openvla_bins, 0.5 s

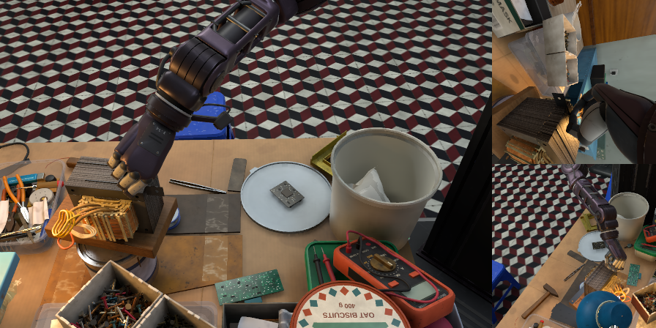R -176 30 685, -60 49 63, -16 70 -69, 0, tips 14 35 91, 16 43 92, 6 37 55, -8 33 49, -18 33 44. Camera 740, -2 -70 -71

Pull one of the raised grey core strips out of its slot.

134 127 126 128 128 128 0 125 114 140 124 139 140 128 129 127 128 129 127 128 130 127
